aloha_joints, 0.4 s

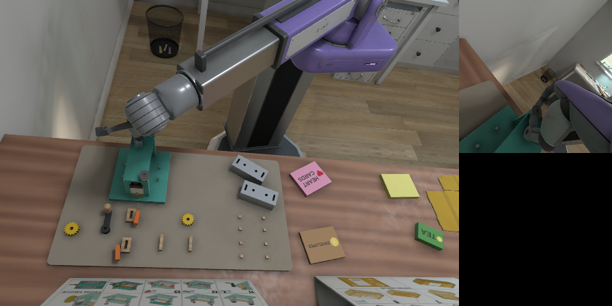R joints 60 83 200 -33 -99 115, 275 -610 111, 0 0 -100, -100 -7 0, 2, tips 18 31 104, 18 64 105, 7 32 70, -7 29 64, -17 31 57. Torso joints 697. Base. Camera 785 -606 766, -53 28 -81, 23 96 18
[1.052, 1.445, 0.200, -0.582, -1.727, 2.014, 0.02, 0.018, 0.031, 0.104, 0.018, 0.064, 0.105, 0.007, 0.032, 0.070, -0.007, 0.029, 0.064, -0.017, 0.031, 0.057, 0.697, 0.000, 0.000, 0.000]

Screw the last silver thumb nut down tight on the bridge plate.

[1.047, 1.443, 0.192, -0.608, -1.684, 1.935, 0.02, 0.018, 0.030, 0.104, 0.018, 0.065, 0.105, 0.007, 0.033, 0.071, -0.008, 0.029, 0.064, -0.018, 0.031, 0.057, 0.697, 0.000, 0.000, 0.000]
